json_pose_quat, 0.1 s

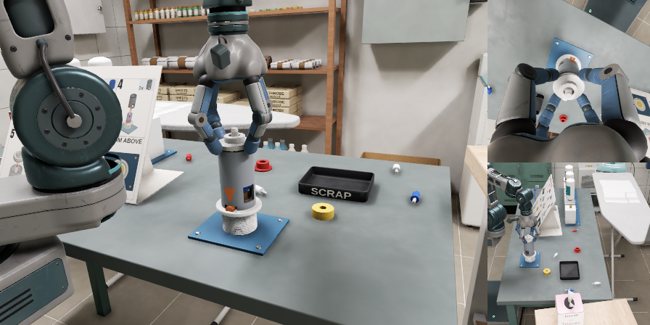R 391 -223 165, 0 0 -100, 36 93 0, 54, tips 0 -36 157, 37 0 157, 0 37 157, -36 0 158. Base. Camera -99 -521 328, 82 47 -33, 48 -87 -5
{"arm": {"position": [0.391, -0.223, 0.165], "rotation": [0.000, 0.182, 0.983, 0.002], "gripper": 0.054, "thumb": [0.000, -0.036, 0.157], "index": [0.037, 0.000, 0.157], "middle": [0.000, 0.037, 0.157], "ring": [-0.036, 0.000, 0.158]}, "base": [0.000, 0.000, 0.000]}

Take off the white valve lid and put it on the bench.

{"arm": {"position": [0.391, -0.223, 0.191], "gripper": 0.038, "thumb": [0.000, -0.025, 0.153], "index": [0.018, 0.000, 0.150], "middle": [0.000, 0.017, 0.150], "ring": [-0.017, 0.000, 0.150]}}
